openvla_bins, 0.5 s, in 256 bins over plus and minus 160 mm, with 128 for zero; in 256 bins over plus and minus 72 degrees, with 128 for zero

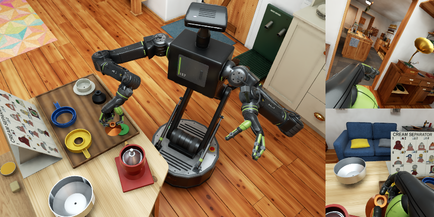R -224 81 1209, 7 95 30, -98 12 -15, 14, tips 17 26 107, 18 66 108, 7 45 63, -10 42 56, -22 42 51. L 283 137 979, -64 75 -13, -65 -45 61, 96, tips 15 12 123, 21 -106 124, 4 -106 125, -13 -107 122, -28 -104 102. Base. Camera 1965, 3 -65 -76

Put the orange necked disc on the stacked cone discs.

186 181 84 128 125 125 0 128 128 128 128 128 128 128 128 128 128 128 128 128 128 128 129 129 128 128 128 128 255 128 128 128 128 128 128 128 128 128 128 128 128 128 128 128 128 128 128
